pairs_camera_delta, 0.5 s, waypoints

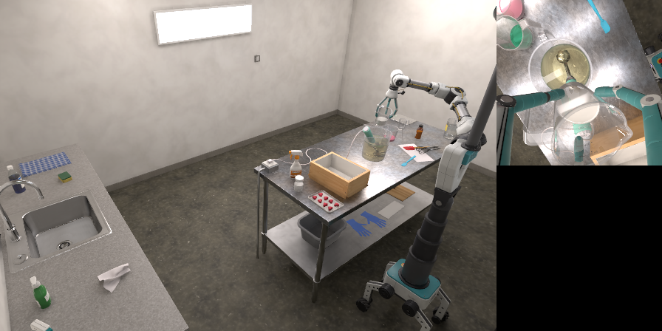R 994 -365 2370, -1 79 62, -38 57 -73, 76, tips 0 -32 200, 31 16 200, -58 33 200. Base. Camera 2236, 0 -85 -53

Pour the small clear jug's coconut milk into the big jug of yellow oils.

position x=-28 y=-26 z=+128 rotation rx=+12.0 ry=-27.5 rz=-11.1 grip=-15 thumb thumb_x=+0 thumb_y=+14 thumb_z=-3 index index_x=-17 index_y=-10 index_z=-4 middle middle_x=+19 middle_y=-12 middle_z=+0
